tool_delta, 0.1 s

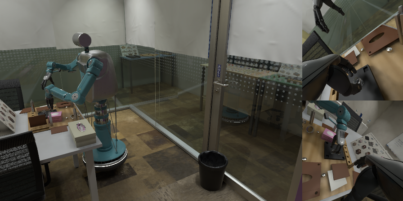R -1002 568 2022, 0 100 0, -27 0 -96, 96, tips 15 -20 119, 21 113 120, 4 114 121. L -910 699 1810, -1 100 0, 71 0 -70, 31, tips 15 -25 124, 23 -70 125, 6 -70 125. Base. Camera 1517, -1 34 94, 100 2 0

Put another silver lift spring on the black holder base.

R500500500t500500500i500500500 L531530489500500500501t500501500i500500500m500500500
